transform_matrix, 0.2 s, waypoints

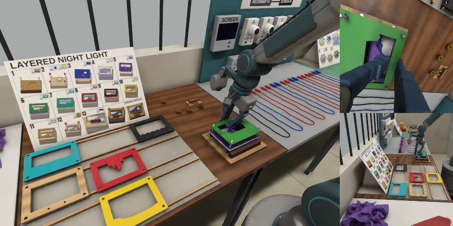R 441 44 66, 18 5 -98, 94 28 18, 17. Base. Camera -65 399 503, 78 -21 -59, -22 -97 5
matrix: -0.289 0.941 0.177 0.441 0.957 0.284 0.053 0.044 -0.001 0.185 -0.983 0.066; gripper: 0.017
base: 0.000 0.000 0.000

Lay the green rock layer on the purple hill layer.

matrix: -0.288 0.941 0.179 0.442 0.958 0.284 0.053 0.044 -0.001 0.186 -0.983 0.052; gripper: 0.000
